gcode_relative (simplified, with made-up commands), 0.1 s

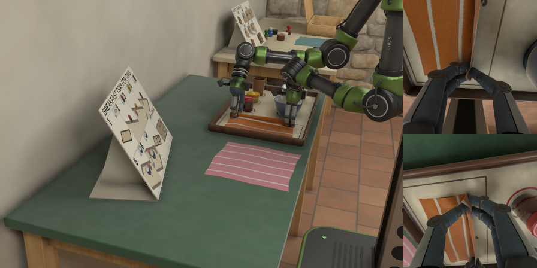R 565 -12 30, 0 0 -100, -4 -100 0, 0, tips 0 -8 145, 12 6 146, -12 5 147. L 345 -3 30, 0 1 -100, -3 -100 0, 0, tips 0 6 145, 12 -7 146, -12 -6 146. Base. Camera 176 1647 696, 28 -87 -41, -95 -32 4

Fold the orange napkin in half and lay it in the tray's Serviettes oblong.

T1 G91 G1 X0.0 Y0.0 Z0.0 A0.0 B0.0 C0.0 S21.8
T1 M100 (thumb) 0.0 -2.3 -0.6
T1 M100 (index) 0.0 1.8 -0.6
T1 M100 (middle) 0.0 1.8 -1.5
T2 G91 G1 X0.0 Y0.0 Z0.0 A0.0 B0.0 C0.0 S22.1
T2 M100 (thumb) 0.0 1.4 -0.6
T2 M100 (index) 0.0 -1.6 -0.6
T2 M100 (middle) 0.0 -1.8 -0.6
